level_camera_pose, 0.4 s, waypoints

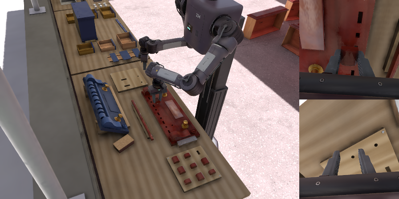R -25 1033 1476, 0 100 0, -7 0 -100, 37. L 60 1058 1135, 0 100 0, -93 0 -38, 33. Base. Camera 1137, 1 68 73, 100 -1 0
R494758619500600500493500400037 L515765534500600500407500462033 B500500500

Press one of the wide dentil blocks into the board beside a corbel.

L503768553500600501407500462000
